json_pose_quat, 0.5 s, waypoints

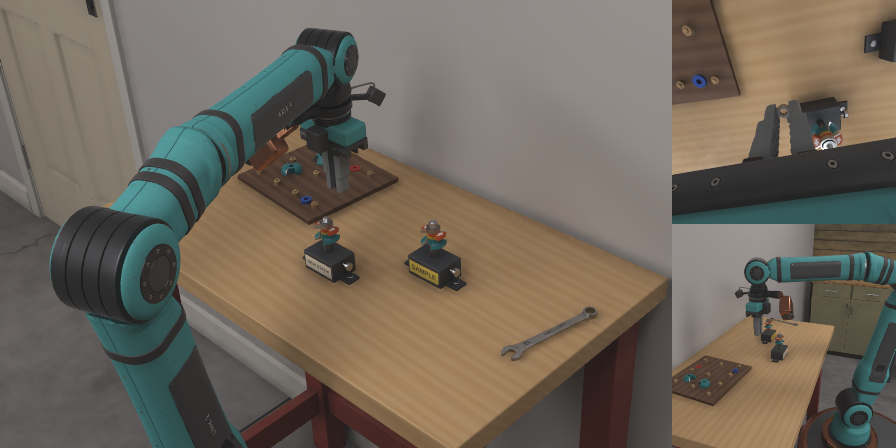R 431 200 116, 1 0 -100, 13 -99 0, 12. Camera -361 -1001 957, 46 71 -54, 81 -59 -8
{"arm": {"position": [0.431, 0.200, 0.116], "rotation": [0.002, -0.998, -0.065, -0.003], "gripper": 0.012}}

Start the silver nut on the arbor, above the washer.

{"arm": {"position": [0.365, 0.145, 0.119], "rotation": [0.002, -0.996, -0.084, -0.001], "gripper": 0.000}}
